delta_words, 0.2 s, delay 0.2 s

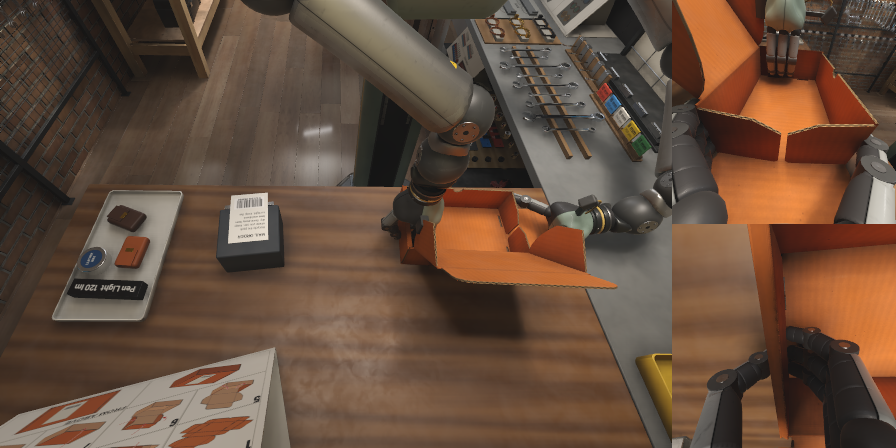R 155 585 329, -5 100 -1, 100 5 -3, 4, tips 0 -12 143, 23 10 144, 0 9 145, -23 9 145. L 379 573 338, -97 25 0, 0 0 100, 126, tips 0 85 138, 23 -87 139, 0 -84 140, -23 -84 140. Base. Camera 612, 1 86 52, 100 -2 0

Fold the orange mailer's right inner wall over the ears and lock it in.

R left 2 down 3 tipright 16 close 4t500522488i500488495m500490496r500490496 L left 2 down 1 tipaway 0t500477509i500503501m500520508r500518507 B500500500
